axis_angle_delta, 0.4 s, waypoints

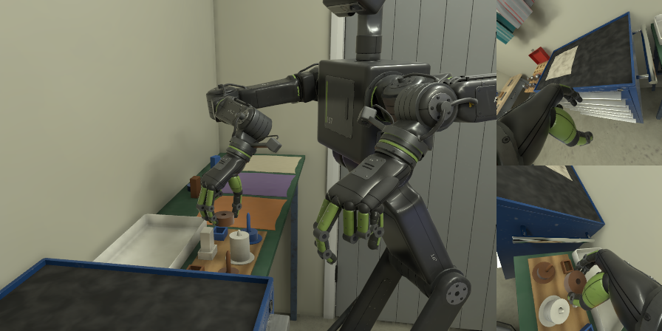R 438 120 137, -1 0 -100, 95 31 -1, 41, tips 15 17 124, 24 72 125, 6 73 125, -10 43 56, -22 42 51. L 331 529 237, 1 0 -100, -99 -17 -1, 64, tips 15 -7 125, 24 -86 125, 6 -86 125, -10 -40 66, -22 -39 60. Base. Camera 620 1065 532, -24 -93 -28, -97 26 -2

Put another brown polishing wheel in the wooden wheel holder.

right position: -0.1 1.9 -0.3; rotation: 0.13 -0.32 0.94 1.5; gripper: 2.6; thumb: 0.1 1.5 -0.2; index: -0.1 -0.7 -0.1; middle: 0.0 -0.7 -0.2; ring: 0.0 0.0 0.0; little: 0.1 -0.1 0.1
left position: 0.0 0.0 0.0; rotation: 0.86 -0.44 -0.26 0.1; thumb: 0.0 0.0 0.0; index: 0.0 0.0 0.0; middle: 0.0 0.0 0.0; ring: 0.0 0.0 0.0; little: 0.0 0.0 0.0
base: 0.0 0.0 0.0
